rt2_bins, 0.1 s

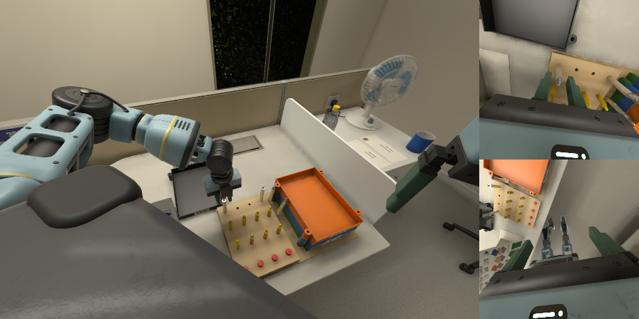R 347 -116 455, 0 0 -100, 0 -100 0, 110. L 411 285 109, 0 2 -100, 79 -61 -1, 30. Base. Head 32 44. Camera 129 43 658, 61 38 -69, 53 -85 0

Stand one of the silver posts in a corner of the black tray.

0 128 128 128 128 128 128 0 128 128 119 128 128 128 186 128 128 128 128 128
